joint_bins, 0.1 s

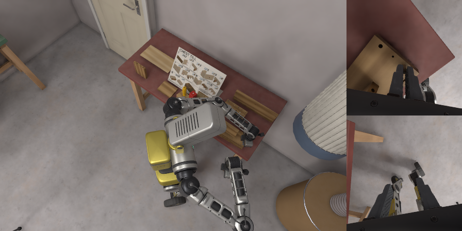R joints 80 49 -82 135 86 -95 -75, 300 -148 211, 0 0 -100, -33 -94 0, 45. L joints 67 9 -86 58 70 -79 34, 520 47 46, 0 0 -100, -27 -96 0, 6. Torso joints 475. Base. Camera -37 -377 1580, 6 43 -90, 98 -18 -2

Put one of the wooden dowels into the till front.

128 128 128 128 128 128 128 104 128 128 128 128 128 128 128 0 128 128 128 128
